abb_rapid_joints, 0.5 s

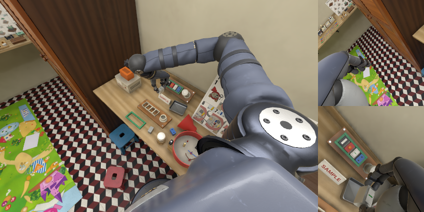R joints 85 49 -100 104 -118 110 -54, 488 -330 209, -20 -5 -98, 25 -97 0, 31, tips 15 24 124, 24 70 125, 6 70 125, -10 42 56, -22 42 51. L joints 113 51 -75 117 84 -98 64, 473 186 515, 0 0 -100, -100 0 0, 96, tips 15 12 123, 21 -106 124, 4 -106 125, -13 -107 122, -28 -104 102. Torso joints 793. Base. Head -36 54. Camera 110 -43 695, 48 -35 -81, -59 -81 0
T_ROB_R: MoveAbsJ [85.3,49.2,-99.9,104.0,-117.9,110.2,-54.3], vmax, fine, tool0;
T_ROB_R: g_MoveTo 31.1;
T_ROB_R: Set_thumb [14.8,23.8,123.9];
T_ROB_R: Set_index [23.8,69.7,125.1];
T_ROB_R: Set_middle [6.4,70.0,125.1];
T_ROB_R: Set_ring [-10.1,42.2,55.9];
T_ROB_R: Set_little [-22.1,42.0,50.8];
T_ROB_L: MoveAbsJ [113.4,50.9,-74.6,116.9,84.5,-98.1,64.5], vmax, fine, tool0;
T_ROB_L: g_MoveTo 96.0;
T_ROB_L: Set_thumb [15.1,12.0,123.1];
T_ROB_L: Set_index [21.1,-105.7,124.2];
T_ROB_L: Set_middle [4.0,-106.2,125.3];
T_ROB_L: Set_ring [-12.5,-106.9,121.5];
T_ROB_L: Set_little [-28.1,-104.4,102.2];
Set_torso [793.1];
Set_base [0.0,0.0,0.0];
Set_head [-36.3,53.6];

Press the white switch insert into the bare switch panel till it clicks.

T_ROB_R: MoveAbsJ [78.7,34.9,-110.3,88.7,-117.2,97.8,-44.6], vmax, fine, tool0;
T_ROB_R: g_MoveTo 16.5;
T_ROB_R: Set_thumb [15.9,40.5,119.9];
T_ROB_R: Set_index [22.7,61.1,123.2];
T_ROB_R: Set_middle [6.1,62.5,122.9];
T_ROB_R: Set_ring [-10.6,41.7,56.5];
T_ROB_R: Set_little [-21.7,42.1,50.7];
T_ROB_L: MoveAbsJ [113.5,50.9,-74.5,116.9,84.6,-98.2,64.5], vmax, fine, tool0;
Set_torso [792.2];
